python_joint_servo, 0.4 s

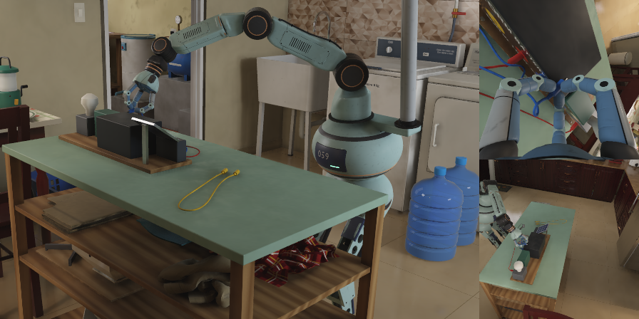R joints 43 52 55 44 48 -12, 612 -437 132, 58 6 -81, 49 -82 29, 11, tips 0 -14 132, 10 5 132, -12 7 132. Torso joints 255. Base. Camera 1652 1353 565, -63 -73 -28, -76 65 3
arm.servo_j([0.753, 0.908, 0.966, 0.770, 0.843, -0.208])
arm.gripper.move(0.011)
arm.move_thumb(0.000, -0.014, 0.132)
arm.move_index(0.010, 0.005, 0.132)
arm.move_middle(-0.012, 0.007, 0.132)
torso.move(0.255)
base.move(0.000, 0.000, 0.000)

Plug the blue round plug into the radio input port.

arm.servo_j([0.780, 0.888, 1.107, 1.068, 0.762, -0.505])
arm.gripper.move(0.019)
arm.move_thumb(0.000, -0.018, 0.132)
arm.move_index(0.015, 0.008, 0.131)
arm.move_middle(-0.016, 0.010, 0.132)
